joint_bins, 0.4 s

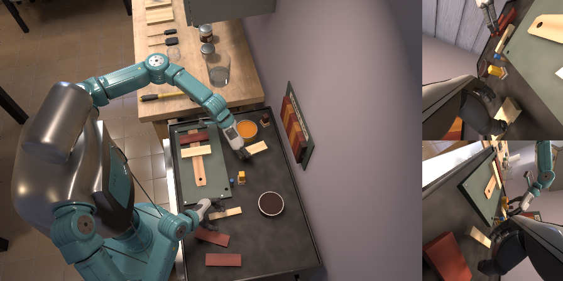R joints 35 51 -27 134 47 -73 -24, 467 -214 1023, 53 -23 -81, 39 92 -1, 52, tips 15 13 124, 21 80 125, 4 80 125. L joints 93 26 -91 80 83 -44 -29, 611 47 1017, 39 8 -92, -22 98 -1, 53, tips 15 -13 124, 21 -81 125, 5 -81 125. Torso joints 335. Base. Camera 465 -576 2126, 2 52 -85, 98 -16 -7

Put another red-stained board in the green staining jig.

103 159 152 122 143 154 124 138 128 128 128 128 128 128 128 128 128 128 128 128 128 128 128 128 140 128 128 128 128 128 128 128 128 128 128 128 128 128
